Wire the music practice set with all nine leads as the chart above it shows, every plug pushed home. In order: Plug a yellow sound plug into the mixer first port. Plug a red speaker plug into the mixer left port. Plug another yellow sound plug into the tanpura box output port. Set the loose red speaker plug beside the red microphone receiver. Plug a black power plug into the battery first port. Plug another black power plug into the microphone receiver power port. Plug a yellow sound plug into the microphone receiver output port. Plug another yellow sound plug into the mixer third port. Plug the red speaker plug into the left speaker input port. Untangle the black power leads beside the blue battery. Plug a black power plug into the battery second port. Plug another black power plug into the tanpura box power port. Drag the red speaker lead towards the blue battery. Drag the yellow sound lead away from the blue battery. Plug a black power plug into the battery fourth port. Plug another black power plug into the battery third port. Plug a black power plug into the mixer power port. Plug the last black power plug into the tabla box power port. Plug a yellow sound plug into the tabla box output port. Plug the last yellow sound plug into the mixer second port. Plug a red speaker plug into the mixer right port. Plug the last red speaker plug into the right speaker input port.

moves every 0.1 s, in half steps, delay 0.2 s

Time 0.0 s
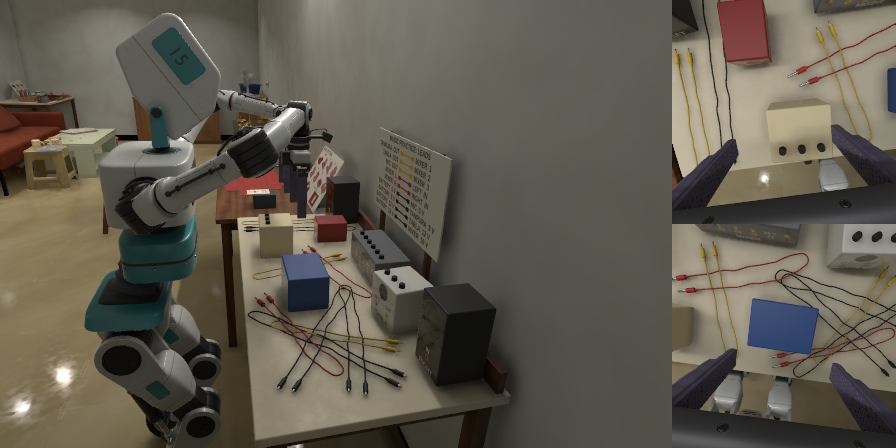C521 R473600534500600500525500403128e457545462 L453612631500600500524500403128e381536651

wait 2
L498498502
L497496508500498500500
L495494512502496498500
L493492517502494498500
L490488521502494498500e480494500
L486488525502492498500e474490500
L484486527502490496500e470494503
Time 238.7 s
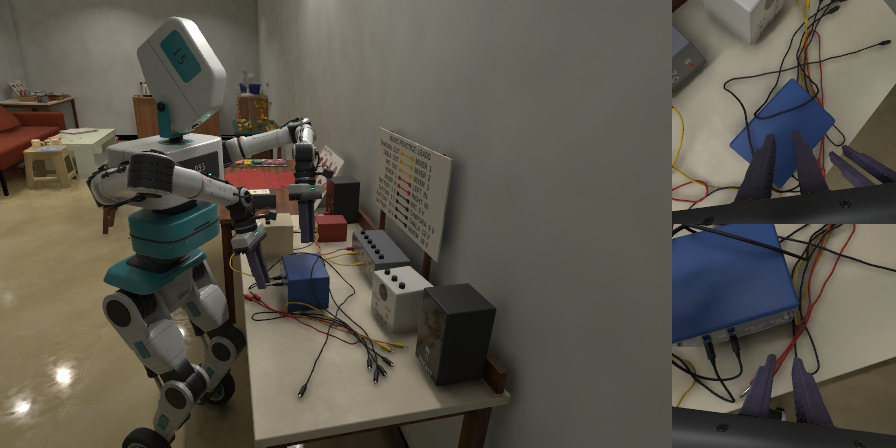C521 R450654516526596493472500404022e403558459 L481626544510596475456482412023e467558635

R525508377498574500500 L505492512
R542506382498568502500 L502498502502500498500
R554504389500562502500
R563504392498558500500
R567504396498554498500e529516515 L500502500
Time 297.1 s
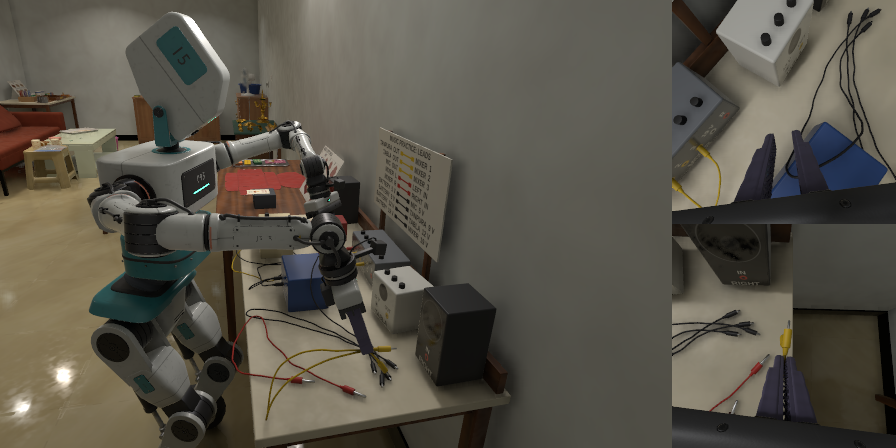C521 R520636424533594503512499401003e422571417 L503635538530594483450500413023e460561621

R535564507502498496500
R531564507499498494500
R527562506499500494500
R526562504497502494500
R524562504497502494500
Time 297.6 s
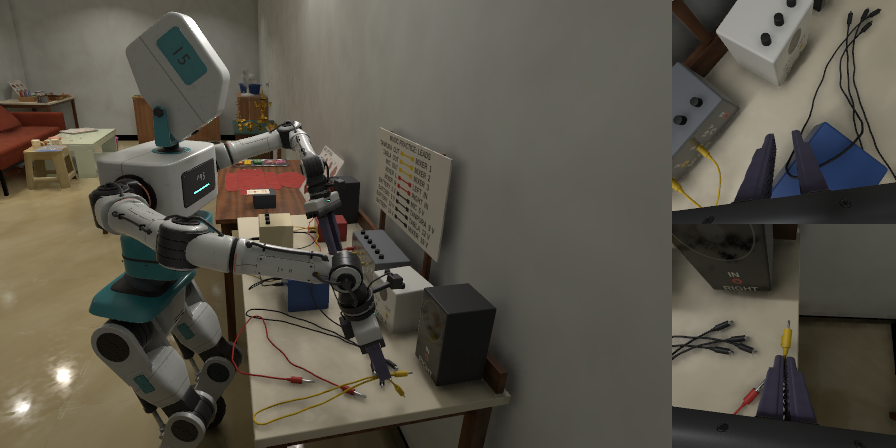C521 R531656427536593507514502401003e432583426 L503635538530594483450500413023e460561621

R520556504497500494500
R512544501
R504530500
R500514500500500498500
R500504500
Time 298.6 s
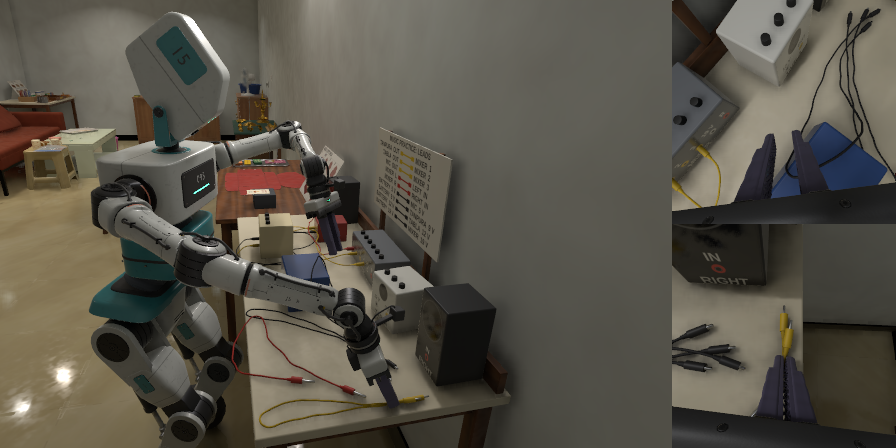C521 R536672428540591505514500401003e436592431 L503635538530594483450500413023e460561621

R497500512
R499494508
R500476504
R498454502500502500500
R494434499500516502500
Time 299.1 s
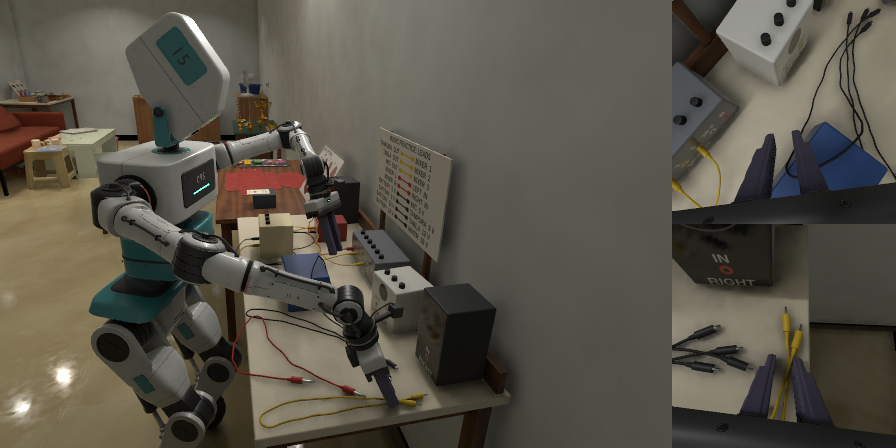C521 R535671430540591505514500401023e435589430 L503635538530594483450500413023e460561621

R488428497500532504500
R480452500500552504500
R470484499501572506500e503456506
R464498499503582508500e512464519
R464498499505584508500e516474527
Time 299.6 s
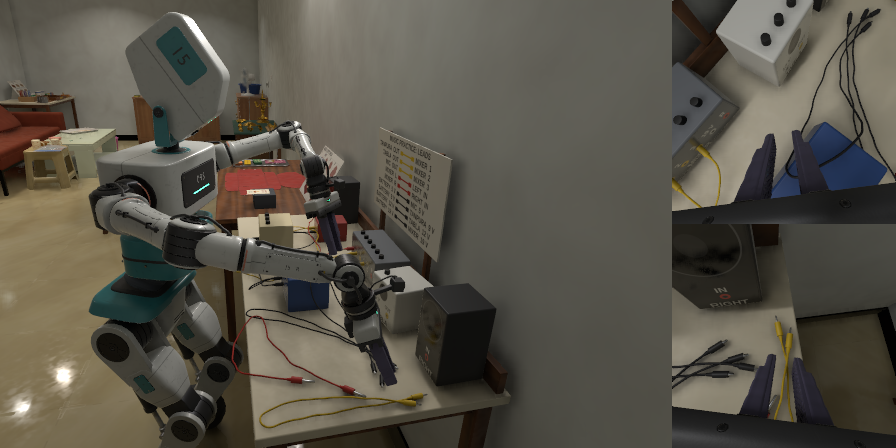C521 R532656430539592496490500401023e433579427 L503635538530594483450500413023e460561621

R462502499507586507500
R462500501507586505500
R460500504507586505500
R460500506506584503500
R463502507506582503500e515500529
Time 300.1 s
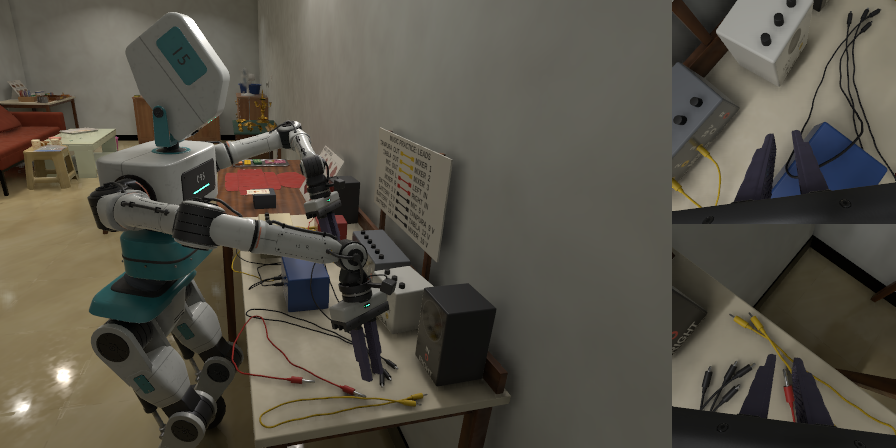C521 R522656430520595475422500438023e437573433 L503635538530594483450500413023e460561621

R464502507506576501500
R474500506504556502500
R484500503504534502500
R494500503502516500500
R498500500
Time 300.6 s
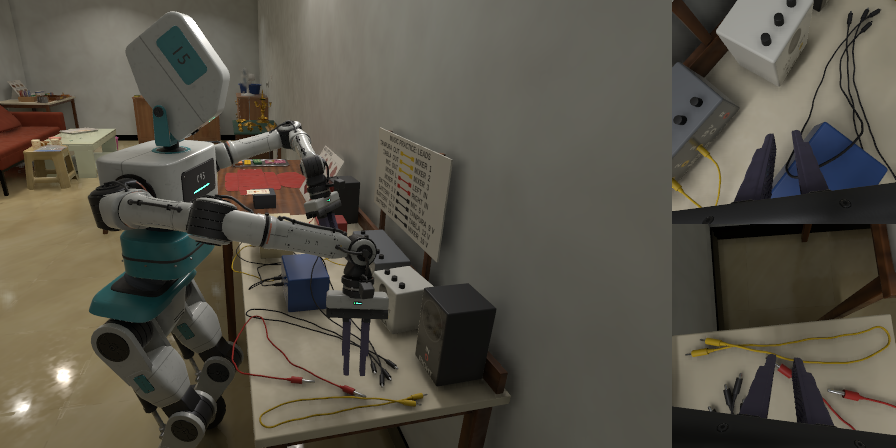C521 R513656432499596473400500504023e441574439 L503635538530594483450500413023e460561621

hold
hold
B500500501
B500500511
B499500528
R502498504 L500500504 B500500543
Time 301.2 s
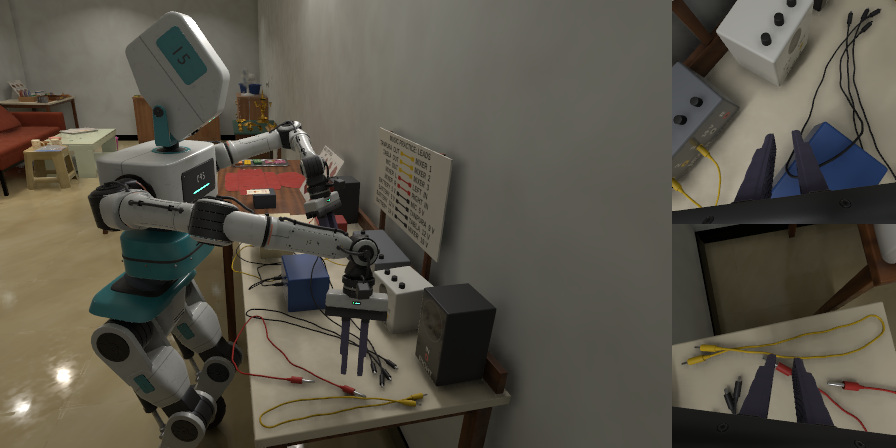C521 R512656432497597474401500510023e441574440 L503635539530594483450500413023e460561621

B500500548
B500500541
B500500524
hold
R498502496 L500500496
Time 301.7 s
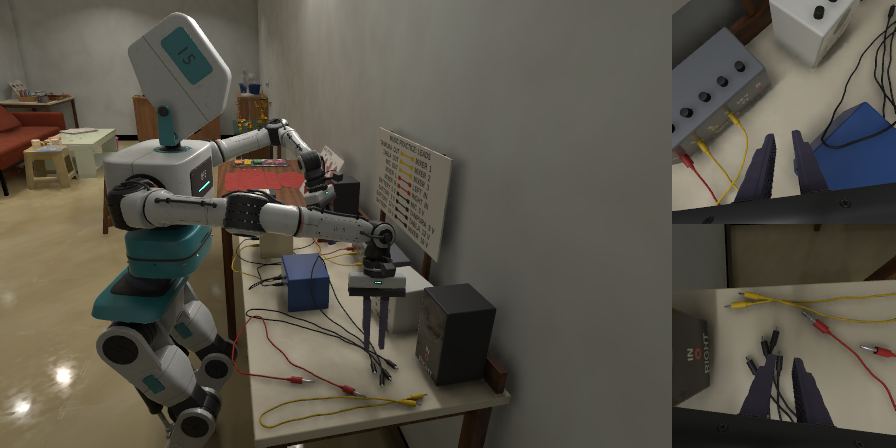C521 R526656455501597474400500495023e455574451 L501635559532594487464499407023e447561634

hold
hold
hold
hold
hold
R508502477499510492500
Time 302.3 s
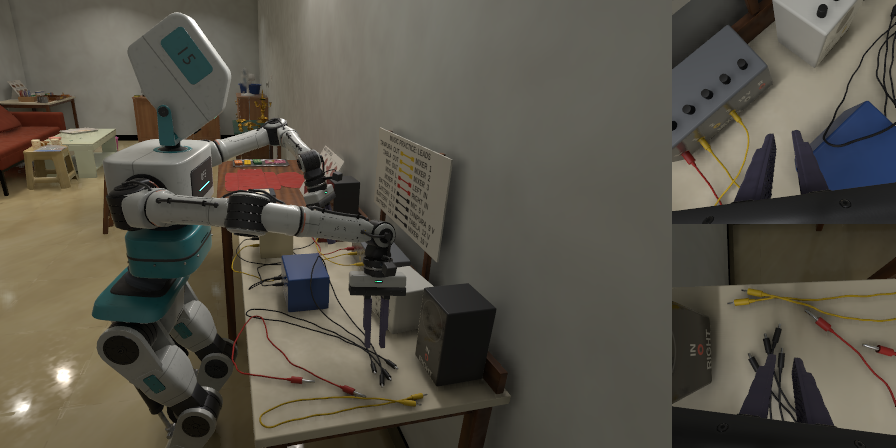C521 R526656455501597474400500495023e455574452 L501635559532594487464500407023e446561634

R518504456501518486500
R520504452501520484500
R516502458499518486500
R510500477499510490500
hold
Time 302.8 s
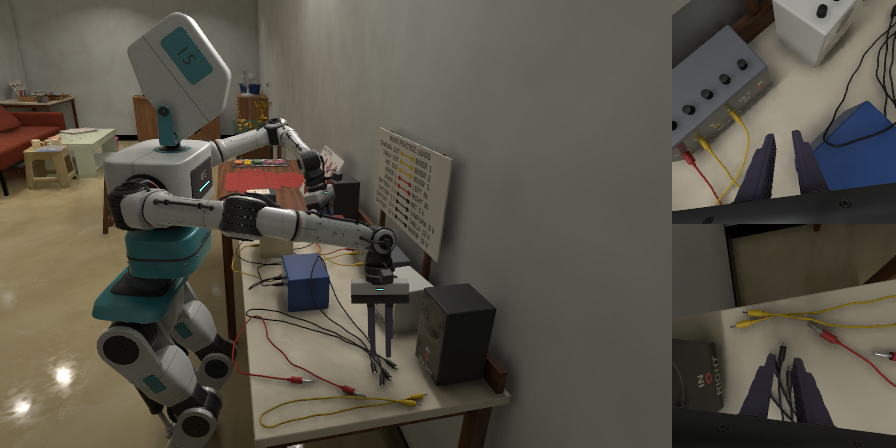C521 R530657447507596474401509508023e454575448 L501635559532594487464500407023e446561634

R502500500
hold
hold
R498520502500500504500
R496538502501500508500
R496552502501500510500
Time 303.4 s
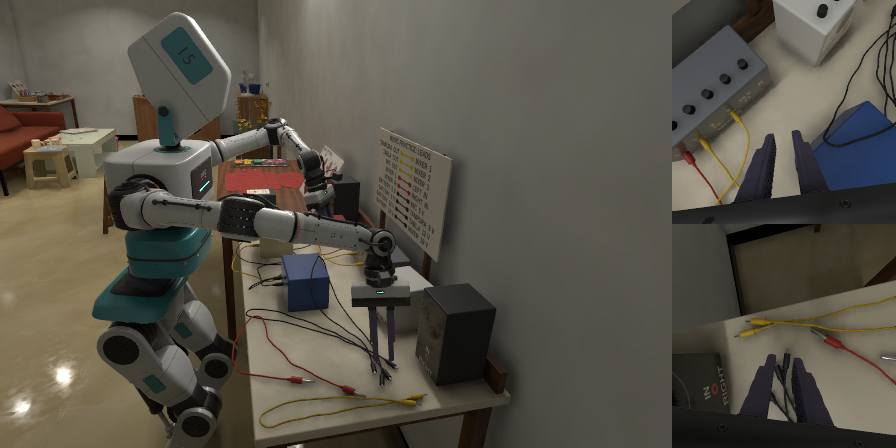C521 R531657445509596473401512510023e454576447 L501635559532594487464500407023e446561634

R498554502501500508500
R498546502
R496530502500498502500
R492514501
R490508501500500500500
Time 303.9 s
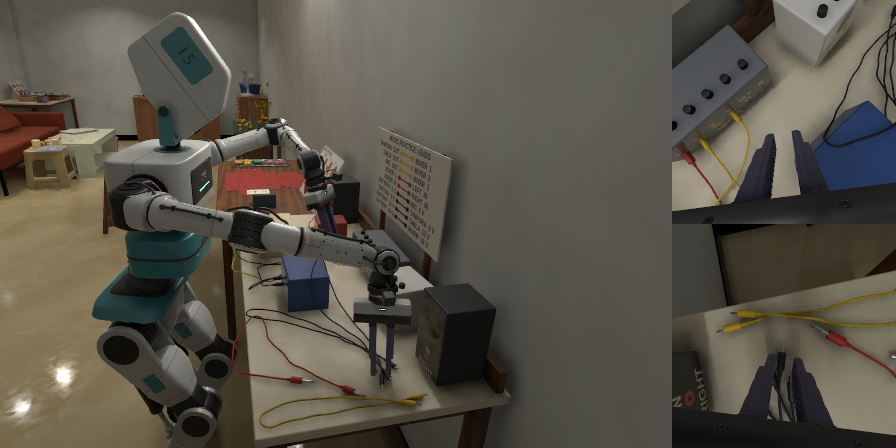C521 R530669446503596474401505510023e456584453 L501635559532594487464500407023e446561634

R490512503
R494514503
R496516500
hold
hold
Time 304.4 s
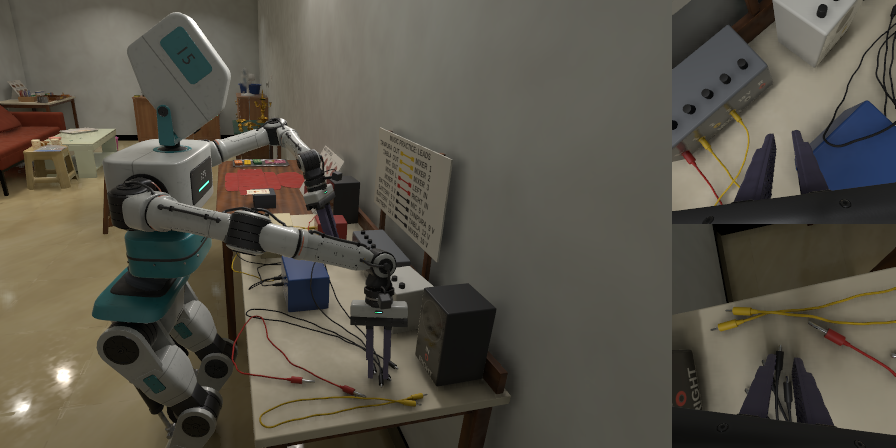C521 R529670446504596474401506510023e456584451 L501635559532594487464500407023e446561634

hold
hold
hold
R494504499e500492504
R494496499
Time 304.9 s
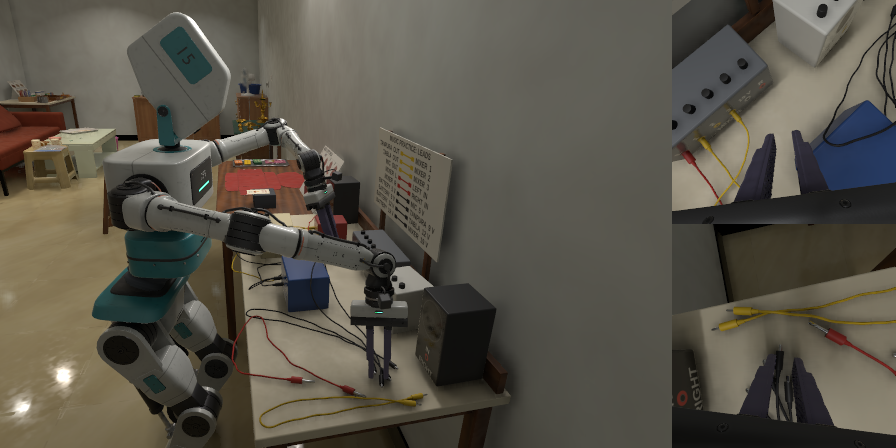C521 R529670446504596474401507510023e456584451 L501635559532594487464500407023e446561634

R497494494
R501492488
R503496484
R503502486
R501506492
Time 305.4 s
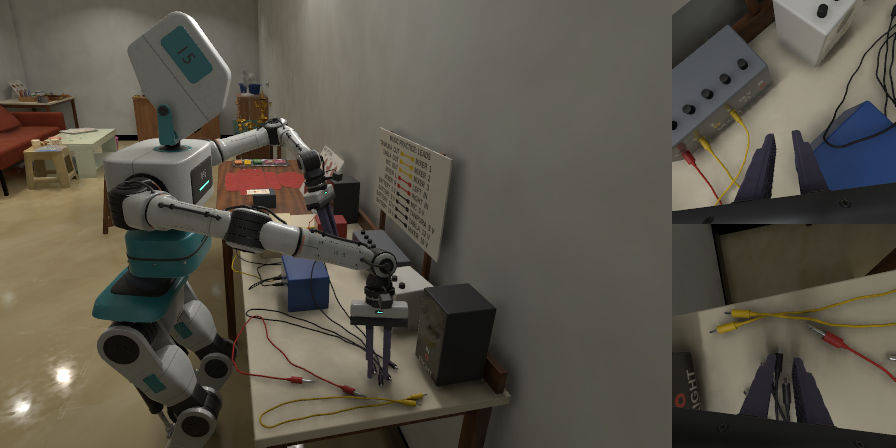C521 R528669444503596474401505510023e456583451 L501635559532594487464500407023e446561634

R500510498
R500510500
R500508500
R494504501
R486502501
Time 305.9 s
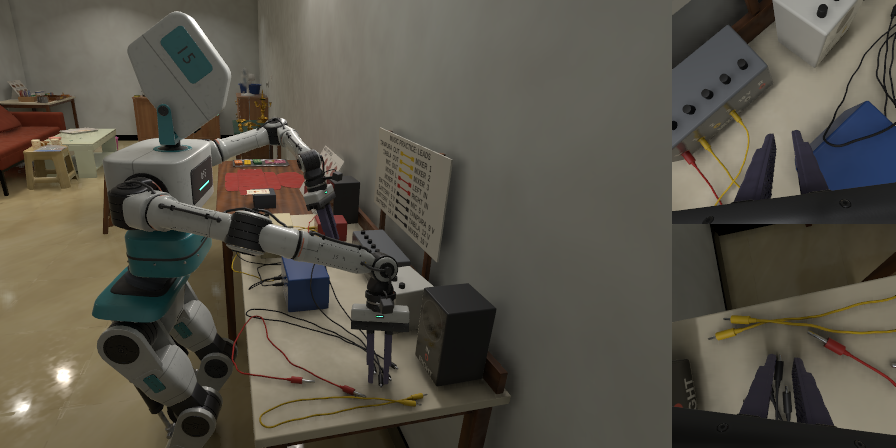C521 R529671443502597474401505510023e456584451 L501635559532594487464500407023e446561634

R484500501
R484500503
R491500507
R497500510
R501500514
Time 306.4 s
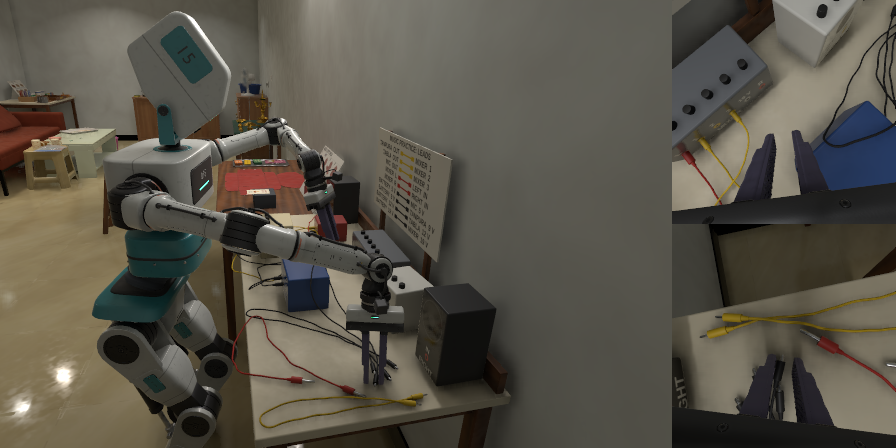C521 R525672443503596474401505510023e454582447 L501635559532594487464500407023e446561634

R501502514
R501502508
R500502502
hold
hold
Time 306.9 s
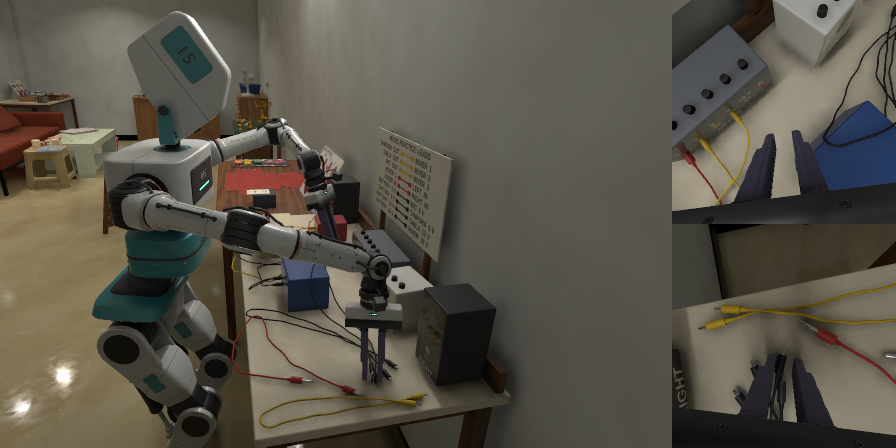C521 R525672446502596474401505510023e454582448 L501635559532594487464500407023e446561634

hold
R506500499500500500477
R510500499
hold
R502502500
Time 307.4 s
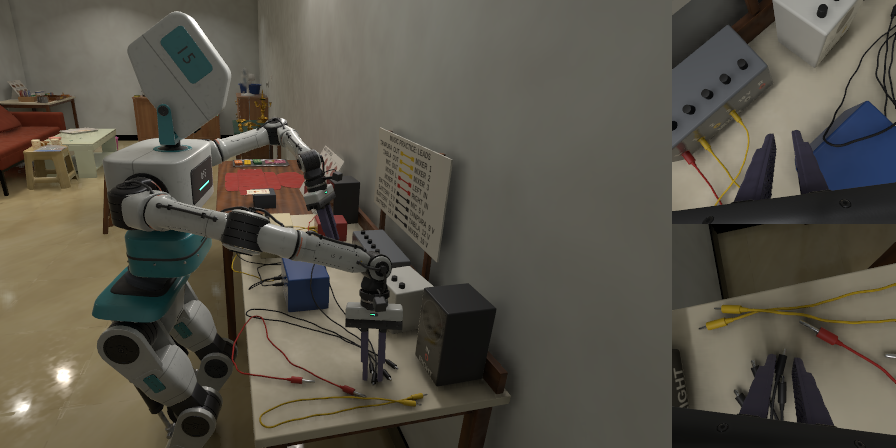C521 R526672446502596474401505510023e455583449 L501635559532594487464500407023e446561634

hold
R500500496
R501500490
R501500486
R501502486
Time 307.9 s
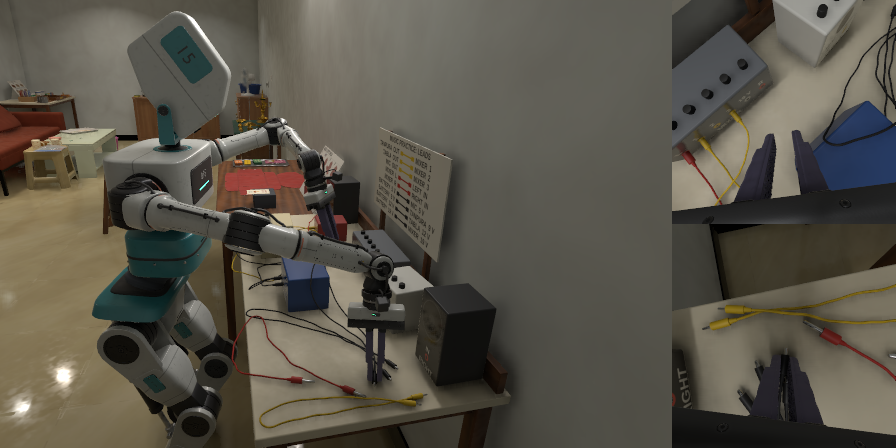C521 R527672446502596474401505510010e455584450 L501635559532594487464500407023e446561634

R501502486
R499500490
hold
hold
hold
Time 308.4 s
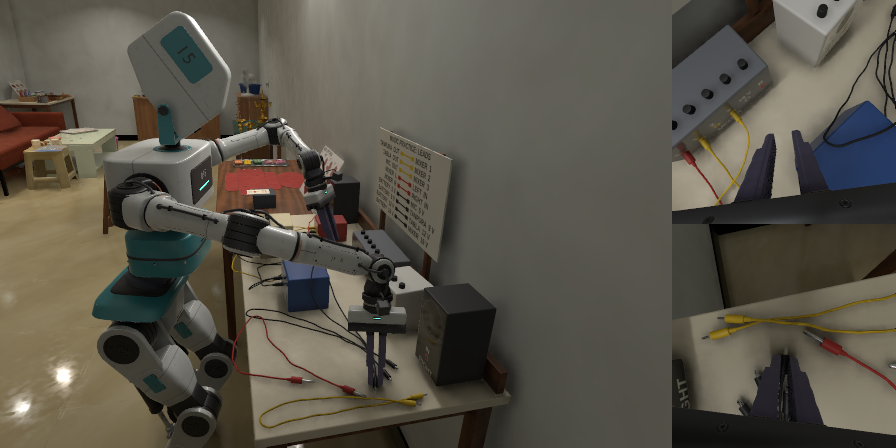C521 R527672443502597474401505510010e455584449 L501635559532594487464500407023e446561634

hold
hold
R500500500500500500510
hold
hold
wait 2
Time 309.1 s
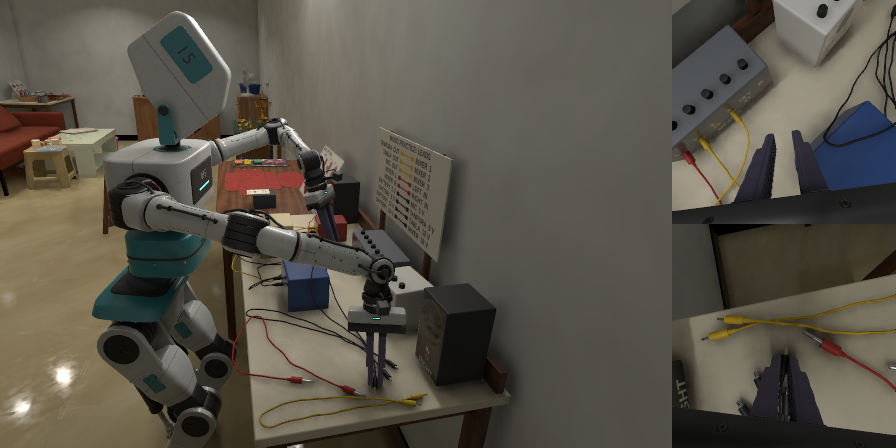C521 R527672442502596474401505510010e455584448 L501635559532594487464500407023e446561634

hold
hold
hold
R500500502
R501500508
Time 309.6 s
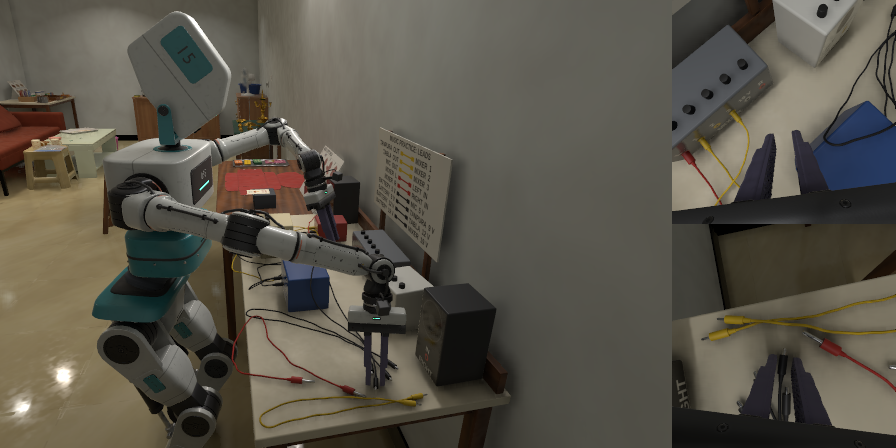C521 R527672442502596474401505510020e455584448 L501635559532594487464500407023e446561634

R501500508
hold
hold
hold
R500496500500498502497
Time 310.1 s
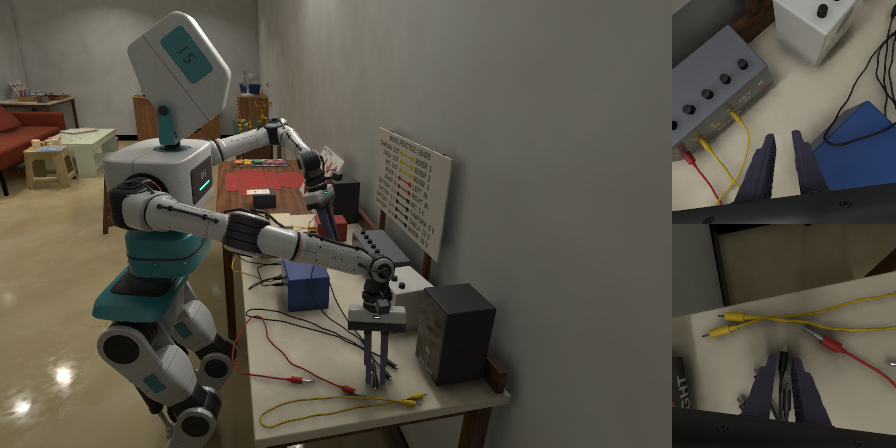C521 R527672443502596474401505510020e455584449 L501635559532594487464500407023e446561634

R502494500500498504496
hold
R500498500
R500498500500500500497
hold
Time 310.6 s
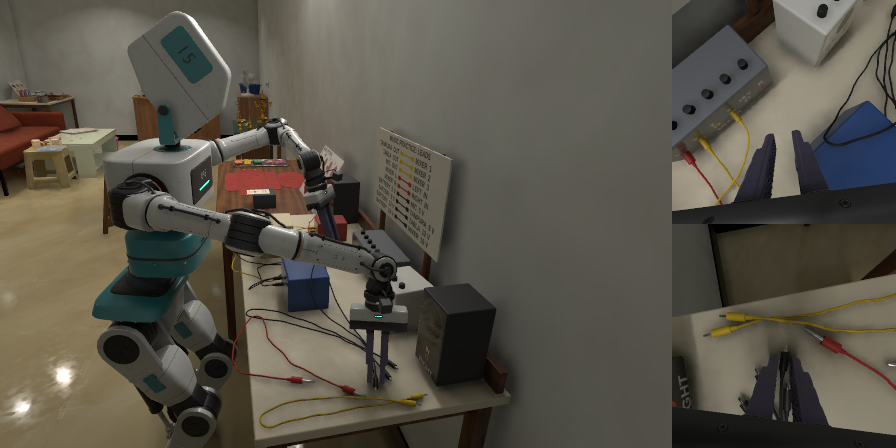C521 R527671443501597474400503509016e455584451 L501635559532594487464500407023e446561634

R500500502500500500497
hold
hold
R500500500
hold
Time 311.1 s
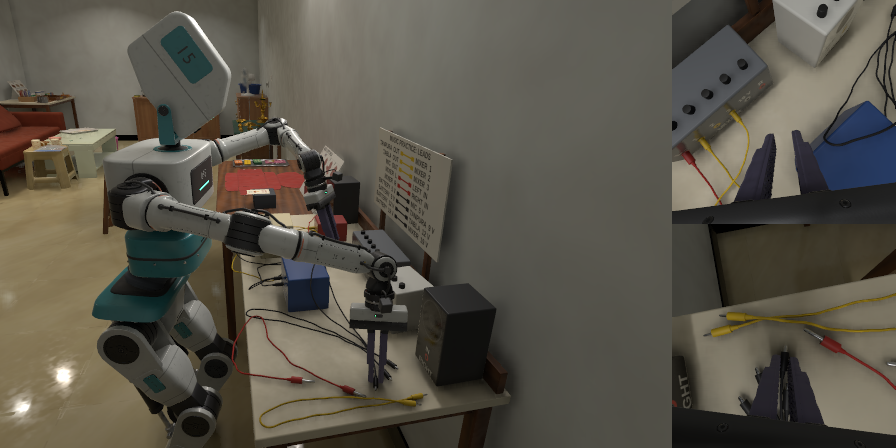C521 R527671444501597474400503509011e455584450 L501635559532594487464500407023e446561634

hold
R500504500
R500508500
R500508500
R500510500
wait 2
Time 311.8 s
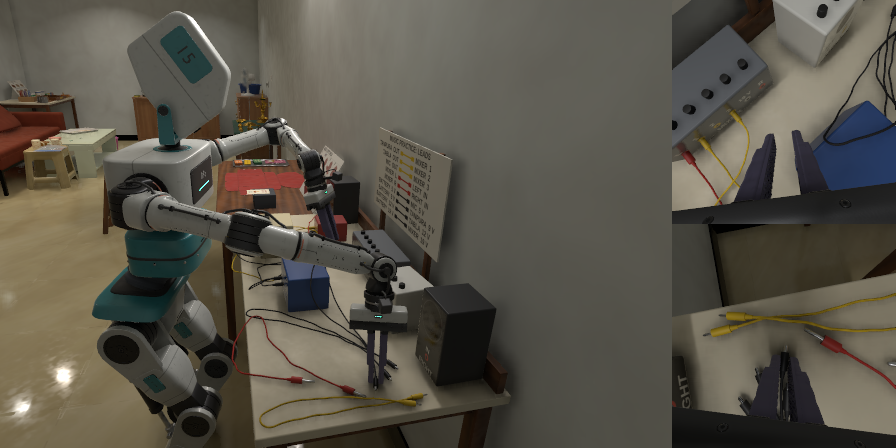C521 R527672444501597474400504509012e455585451 L501635559532594487464500407023e446560634

hold
R500502500
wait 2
R498502500500500500494
R498496500500498500494 L498500496
R496474502500498500494 L488504479495502507500
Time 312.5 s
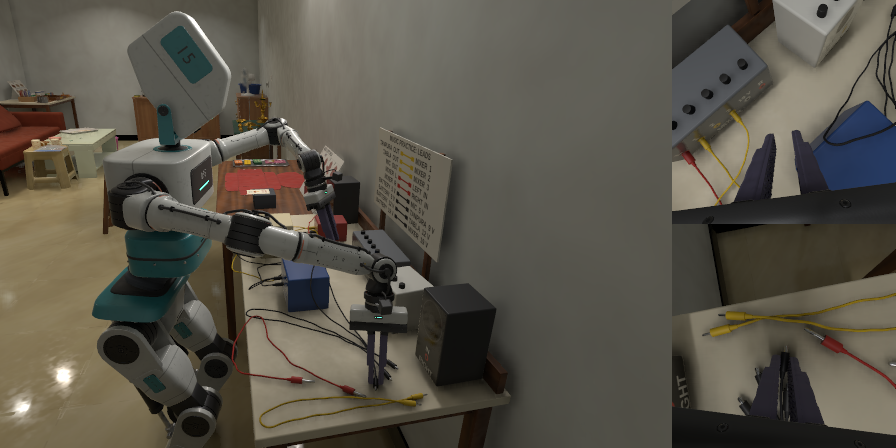C521 R527672444501597474400503509011e455585451 L501635559532594487464500407023e446561634

R493446509500496500500e492456481 L476508458491502513500e504506496
R472428529500484502500e481434464 L460514431486504519500e518518474
R452422550500470504500e470426452 L448516410480504526500e523528466
R436426568500460504500 L441518401476506528500e525534462
R423438579501452506500 L441516401476506528500e523536462
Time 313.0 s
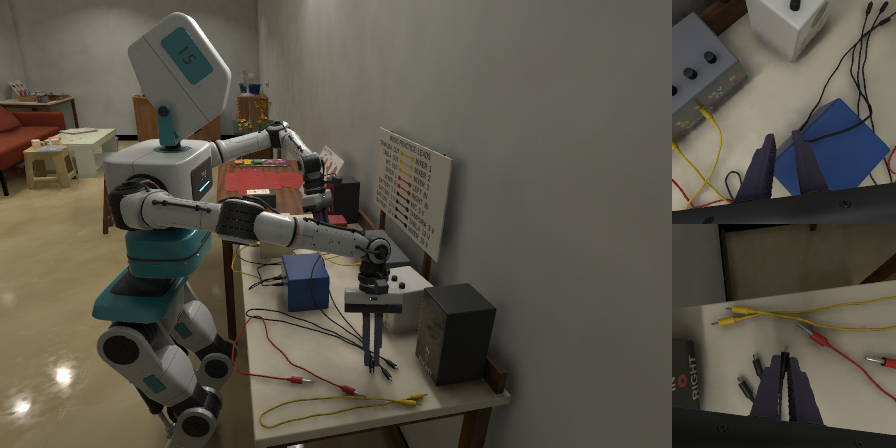C521 R523660448503596474400503499010e453576445 L494637548521596479463487408023e448563631

R413450584501446506500 L453512420482504524500
R407462583503440506500 L469508447487504515500
R401470583503436506500 L486504473493502507500
R399476581503432506500
R397482579503428506500e476480482
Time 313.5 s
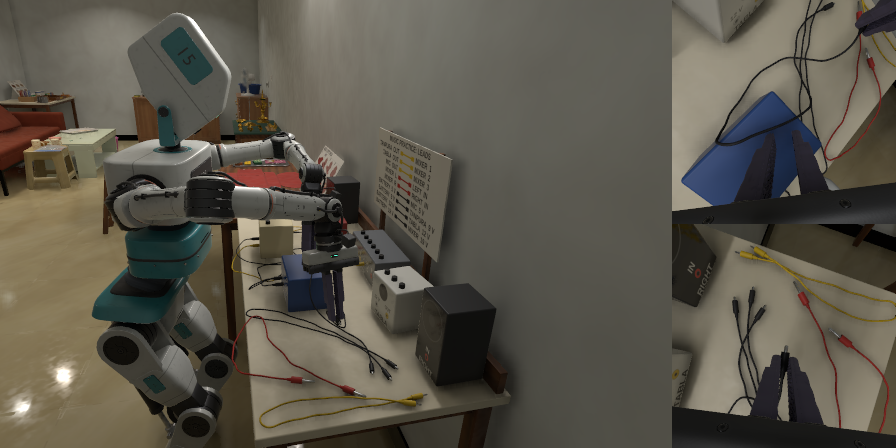C521 R500646470514597478413501451010e442561433 L482641527499593463464465413023e453571621

R395486582503426506500 L500500502
R395494586500426504500
R400500589500424502500
R408514597500420500500e523492530
R419532602500418498500e538498549
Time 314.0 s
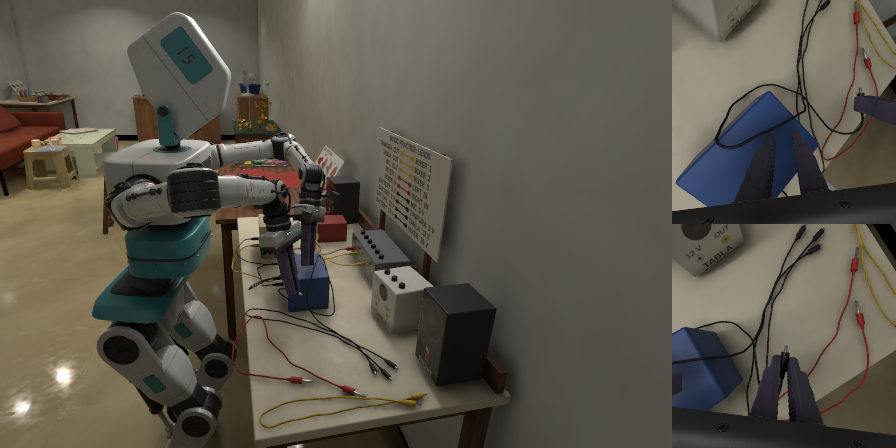C521 R472642492522597491464500407010e437556428 L481641527499593463464465414023e454572621

R441560586500432498500e549520556
R464586565502452498500e553546552
R487588539504474500500e539552537
R504572518504490500500e524544520
R508542505e511528507
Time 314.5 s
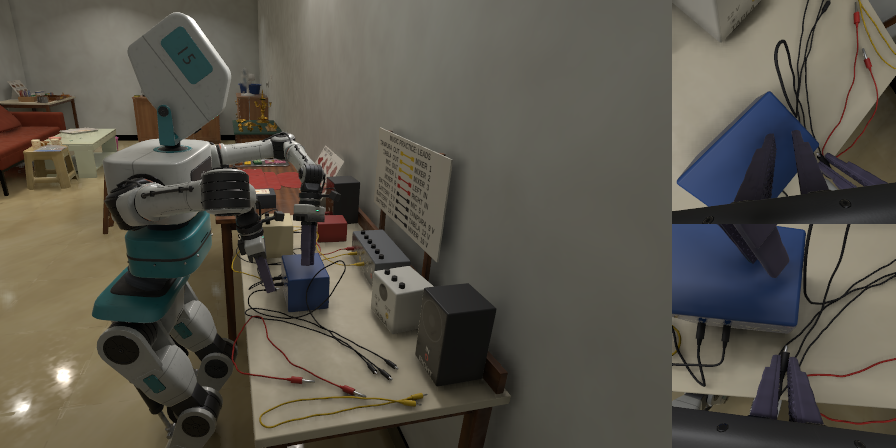C521 R456656514525597505522499403010e447559441 L482640527500593463464465413023e453571621

R504514502
hold
hold
R509500509500502498500 L500514500
R518500517500502496500 L500528500
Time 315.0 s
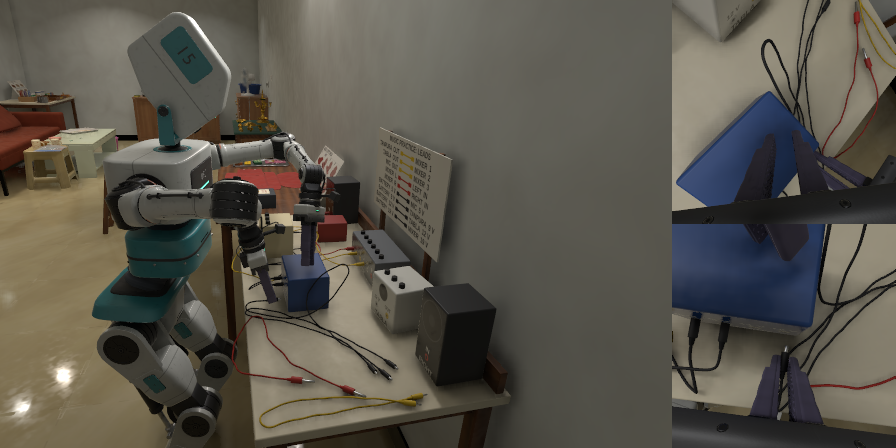C521 R457664515525597507524500403010e451566444 L481641527500593463464465413023e454571621

R519500514 L500532500
R519498506 L500528500
R520500504 L500528500
R520502504
hold
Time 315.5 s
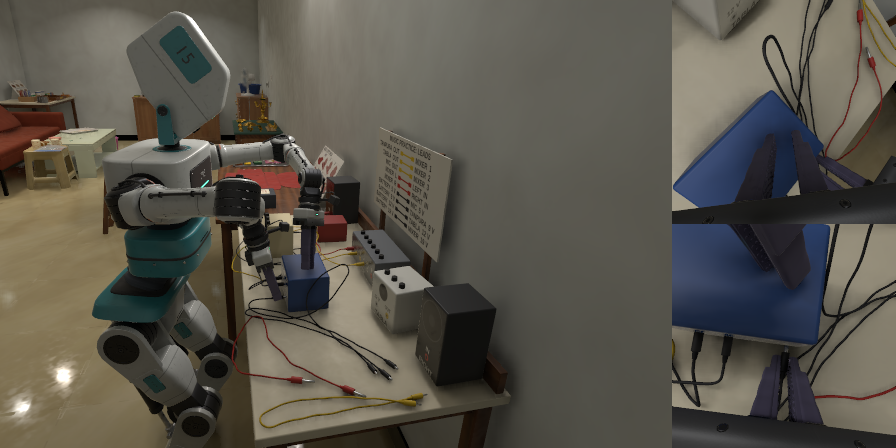C521 R461663518527596506523500403011e452566447 L482644527500593462464465414022e454573621

R514502503 L498528498
hold
hold
R520502504502500496500
R527502506 L496528498
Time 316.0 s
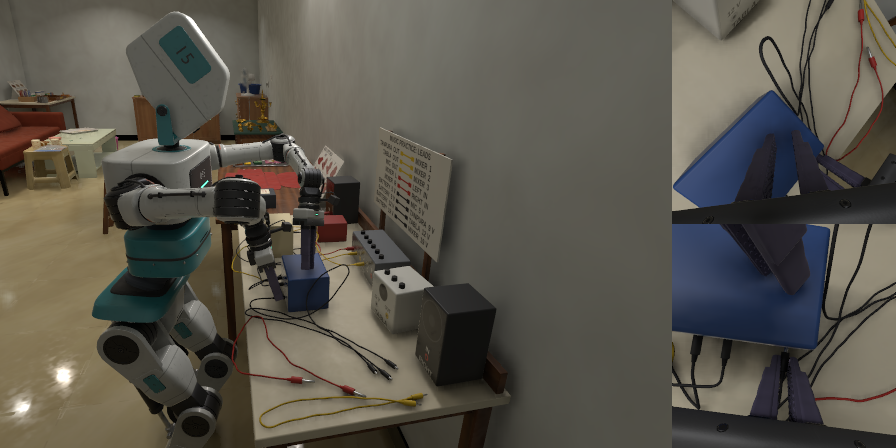C521 R461664518526596506523500403010e452566447 L482644527501593463464465413023e454573621

R527504506503500492500
R527502506503500488500
R524500504502500498500
R518498502499500506500
R520498504500500500500
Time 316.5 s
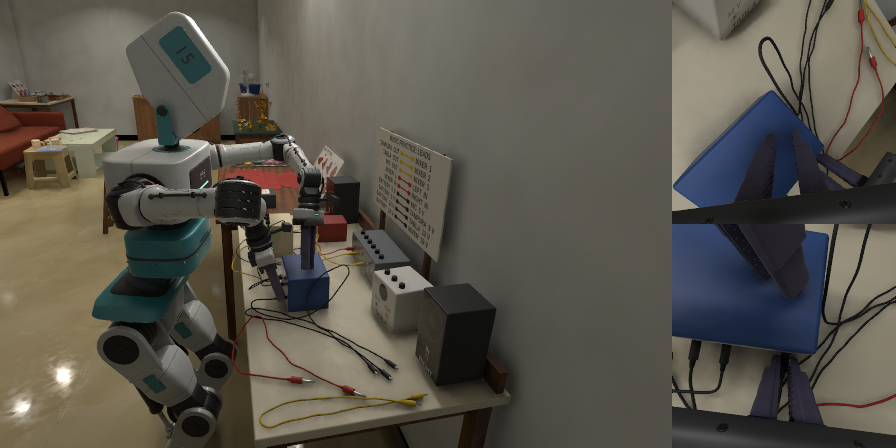C521 R463664518528596506523499403010e452567447 L482644527501593463464466413023e454573621

R520500504503500492500
hold
hold
R508500501502500496500e498494504
R500500498500500500500 L498528500
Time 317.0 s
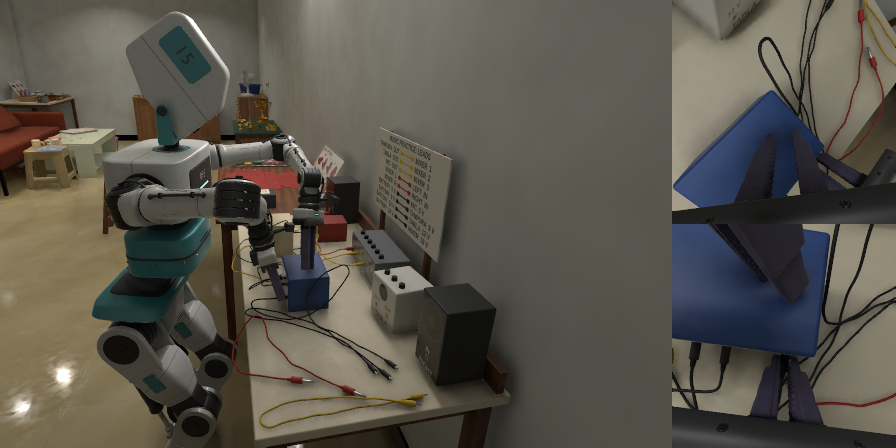C521 R463664518525597506524500403010e452566447 L482644527501593463464466413023e454573621

R498500498
hold
L500528500
hold
hold
R498500498500500500512
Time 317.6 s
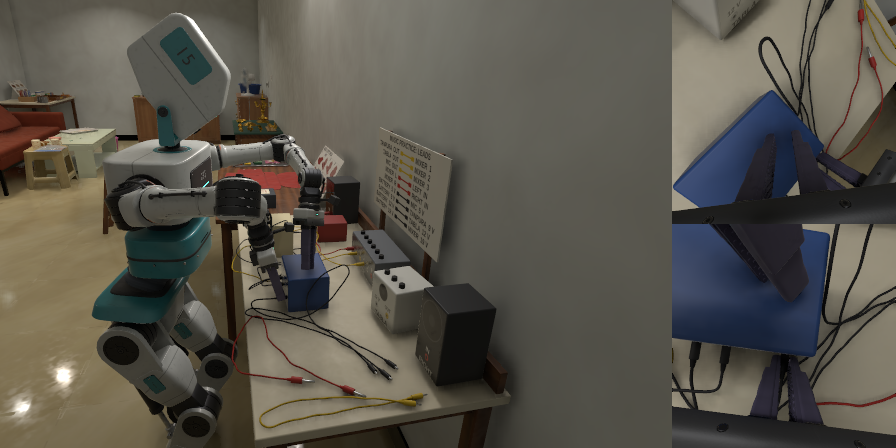C521 R463664518526596506524500403010e452565447 L482644527500593463464465413022e454574621

hold
hold
hold
hold
hold
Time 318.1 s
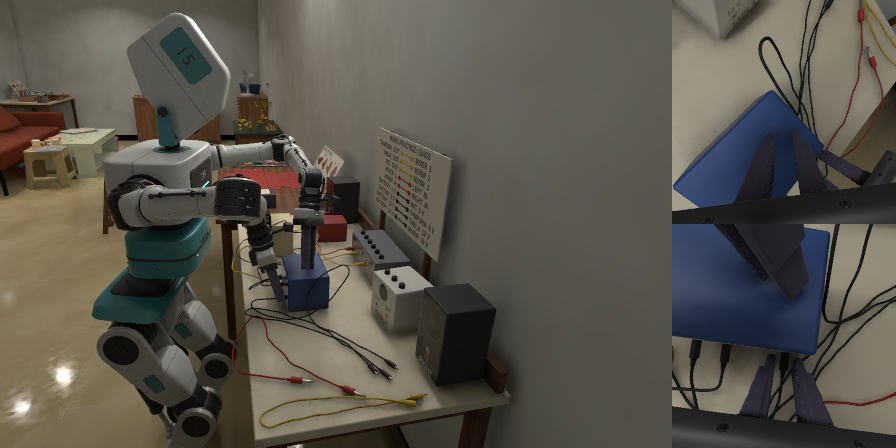C521 R462664518526596506524500403022e452565447 L482644527500593463464465413022e454574621

R499490494500502502500 L498516498
R493466487500506502500 L498494498
R496454460500518500500 L500468500502500500500e498478498
R509460417500538500500 L500442500504500496500e495456494
R526478387500552500500 L502452504515498485500
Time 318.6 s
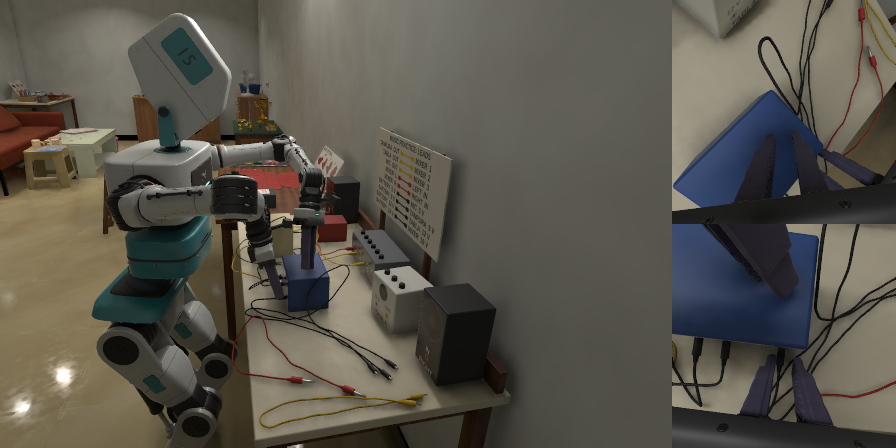C521 R462658514526596505517500401022e449562442 L482641527500593464464466413023e454572621

R543496378500558500500 L509482507532496473500
R562506384498556500500e450512436 L511502509537494469500
R579508395498550500500e467508463 L509506509530494473500
R595506411498544500500e484506481 L505504508519496484500
R606506422498538500500e504512500
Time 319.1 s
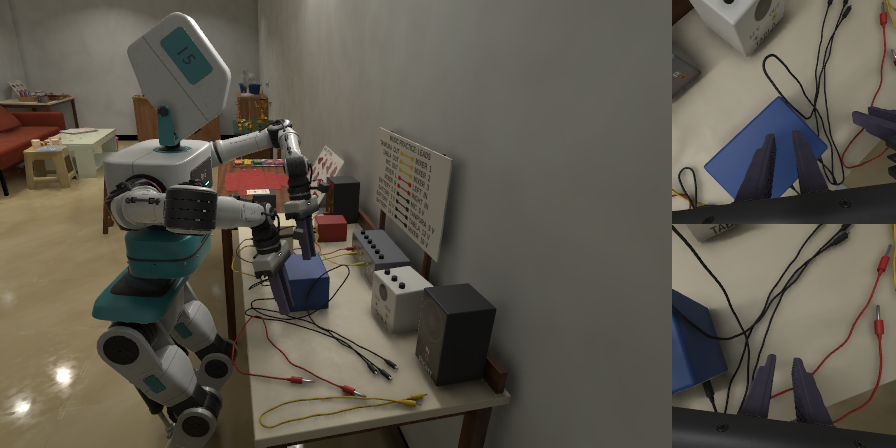C521 R473655486525597493472501404022e436563425 L483635528520597485463493407023e453559612

R610506430498534500500e520508516
R615504438498530500500 L500502500
R617504441500528498500 L500502500
R617504443500530498500
R614504446500528498500
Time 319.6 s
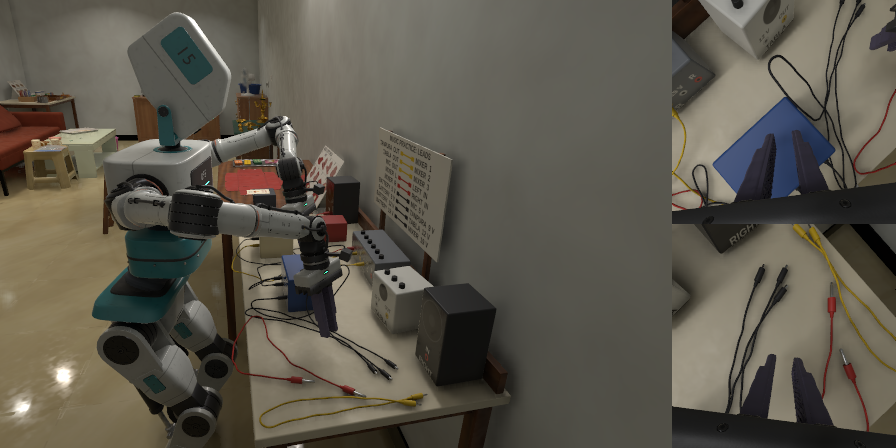C521 R503657465520597485441499419022e437565425 L484636529524597491464500407023e453556608

R608502450498526496500e550524562
R593502458498522496500e544524562
R568502472500514498500e531524551
R539502485500508498500
R518500494
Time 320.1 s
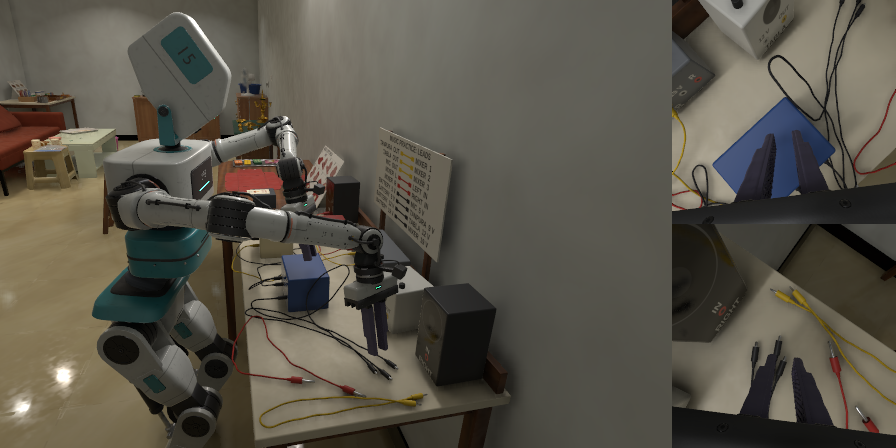C521 R531657451515597480422499437022e451574442 L484636529524597491464500407023e453556608

R506500501
hold
hold
hold
R502520498
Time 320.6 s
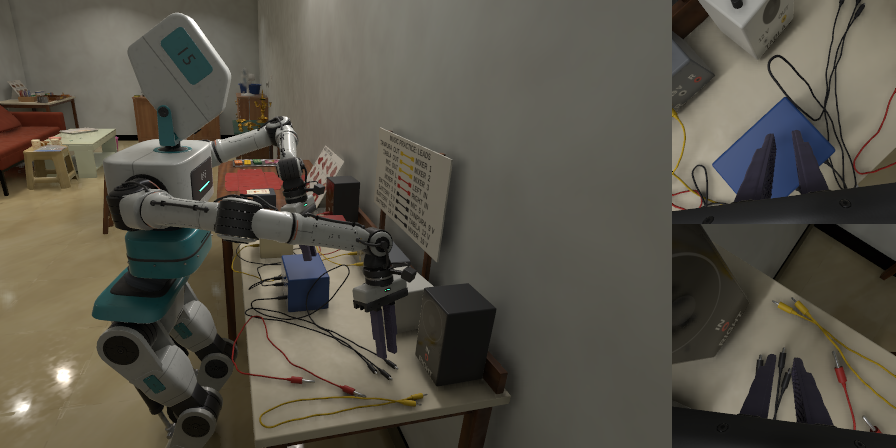C521 R533658450516597480421500438022e452575444 L484636529524597490464500407023e453556608

R506542497500498500500
R506554499
R504552500
R502544500
R500534500
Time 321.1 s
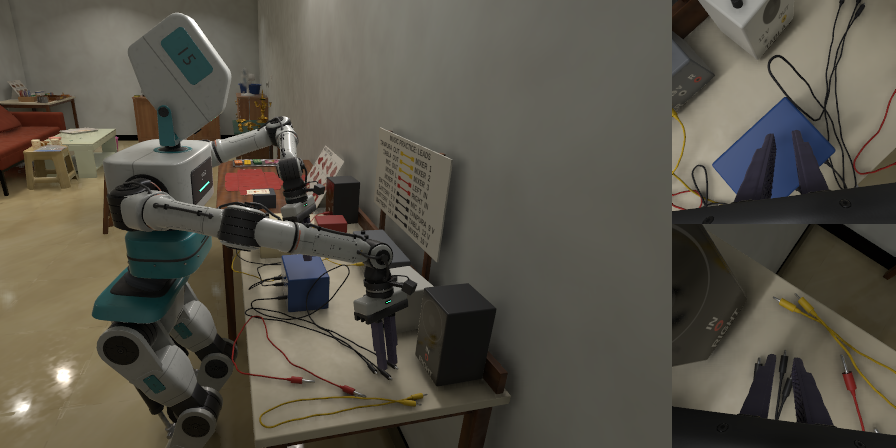C521 R534666450516597480422500438022e453579446 L484636529524597490464500407023e453556608

R496518502
R495506507
R495500507
R495500507
R496500502
